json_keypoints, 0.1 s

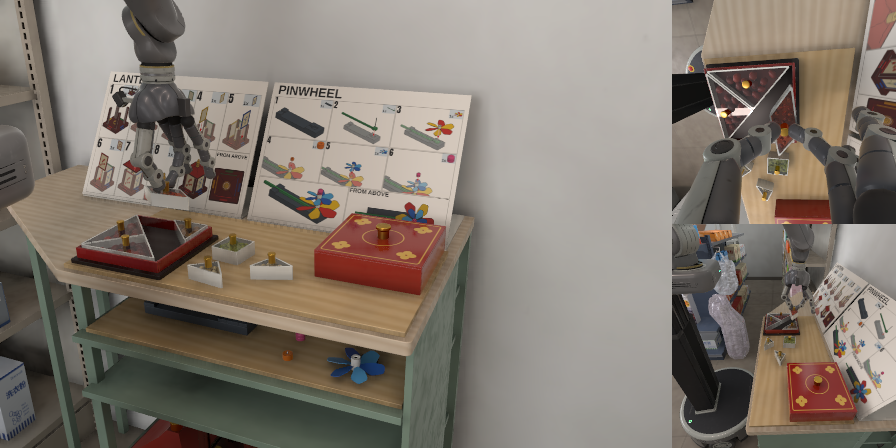R 518 -58 130, -5 2 -100, 97 -25 -5, 9, tips 0 -16 176, 30 97 176, 0 15 178, -30 95 176. Camera -474 -620 480, 90 21 -37, 23 -97 0
{"arm": {"points": [523.2, -60.0, 249.9, 503.7, -54.3, 130.8, 531.4, -61.4, 129.3], "thumb": [0.0, -16.5, 175.9], "index": [30.3, 96.8, 175.8], "middle": [0.0, 15.5, 177.9], "ring": [-30.3, 94.7, 176.1]}}

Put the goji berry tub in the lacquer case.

{"arm": {"points": [522.4, -41.3, 240.0, 506.7, -35.6, 120.8, 525.5, -42.1, 119.7], "thumb": [0.0, -8.6, 173.1], "index": [30.3, 96.6, 175.9], "middle": [0.0, 3.9, 173.6], "ring": [-30.3, 94.3, 176.2]}}
